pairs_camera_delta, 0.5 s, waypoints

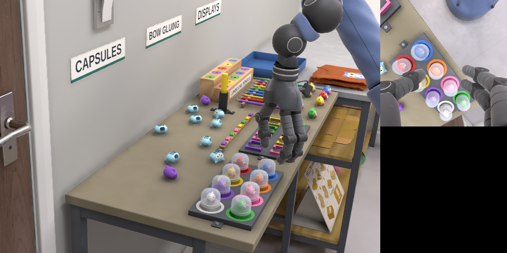R 208 51 1358, -6 92 38, 45 36 -82, 68, tips 0 -46 177, 15 45 178, -15 44 178. Base. Camera 1452, 5 -93 -37

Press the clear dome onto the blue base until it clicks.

position x=+2 y=-4 z=-69 rotation rx=-0.4 ry=+0.1 rz=-0.2 grip=+1 thumb thumb_x=+0 thumb_y=+0 thumb_z=+0 index index_x=+0 index_y=+0 index_z=+0 middle middle_x=+0 middle_y=+1 middle_z=+0 | base forward=+0 left=+0 turn_left=+0.0
